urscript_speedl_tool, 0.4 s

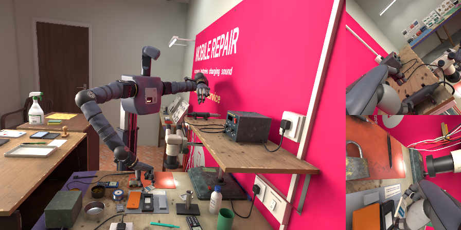R -77 566 878, 36 86 -35, 70 0 72, 31, tips 15 15 124, 16 77 126, 6 45 62, -10 43 56, -22 42 51. L 193 161 1230, 3 94 -33, -9 34 94, 46, tips 15 -16 124, 24 -77 126, 6 -77 125, -10 -40 66, -21 -39 59. Base. Camera 630, 2 21 98, 100 -9 0

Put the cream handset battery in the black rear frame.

speedl(in_tool([-0.019, -0.037, 0.023, -0.36, -0.01, -0.56]), a=5) # right
rq_move(212) # right
set_thumb([0.000, 0.000, 0.000]) # right
set_index([0.000, 0.000, 0.000]) # right
set_middle([0.000, 0.000, 0.000]) # right
set_ring([0.000, 0.000, 0.000]) # right
set_little([0.000, 0.000, 0.000]) # right
speedl(in_tool([0.000, 0.000, 0.000, 0.00, 0.00, 0.00]), a=5) # left
rq_move(133) # left
set_thumb([0.000, 0.000, 0.000]) # left
set_index([0.000, 0.000, 0.000]) # left
set_middle([0.000, 0.000, 0.000]) # left
set_ring([0.000, 0.000, 0.000]) # left
set_little([0.000, 0.000, 0.000]) # left
set_base([0.000, 0.000, 0.000])
